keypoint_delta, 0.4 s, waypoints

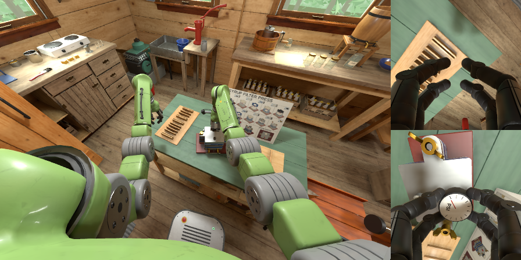R 122 666 520, 0 100 0, 8 0 100, 28, tips 19 -22 146, 18 22 146, -18 21 146, -18 -22 146. L -241 614 529, 0 100 0, -97 0 -23, 14, tips 18 15 146, 18 -15 146, -18 -15 147, -18 15 147. Base. Camera 834, 0 80 59, 100 0 0

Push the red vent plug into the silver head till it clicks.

R500499499500500496500500505t500498500i500502500m500502500r500498500 L500500500505500501496500498t500499500i500499501m500500500r500500499 B500501500
